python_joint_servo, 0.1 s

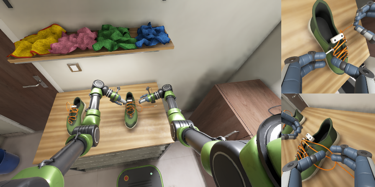R joints 7 25 54 71 -103 29, 633 -84 988, 35 69 -64, 67 -66 -35, 10, tips 0 -14 130, 12 13 131, -12 13 130. L joints -2 31 57 60 -110 63, 604 51 1003, -3 -43 -90, -56 -74 37, 10, tips 0 15 130, 12 -13 131, -12 -13 131. Torso joints 788. Base. Camera 109 -11 1785, 59 -9 -80, -15 -99 0
right.servo_j([0.122, 0.440, 0.948, 1.245, -1.800, 0.509])
right.gripper.move(0.010)
right.move_thumb(0.000, -0.014, 0.130)
right.move_index(0.012, 0.013, 0.131)
right.move_middle(-0.012, 0.013, 0.130)
left.servo_j([-0.039, 0.545, 0.994, 1.055, -1.914, 1.104])
left.gripper.move(0.010)
left.move_thumb(0.000, 0.015, 0.130)
left.move_index(0.012, -0.013, 0.131)
left.move_middle(-0.012, -0.013, 0.131)
torso.move(0.788)
base.move(0.000, 0.000, 0.000)

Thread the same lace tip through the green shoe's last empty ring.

right.move_index(0.012, 0.013, 0.130)
left.servo_j([-0.029, 0.533, 0.969, 1.087, -1.885, 1.062])
left.gripper.move(0.011)
left.move_thumb(0.000, 0.014, 0.130)
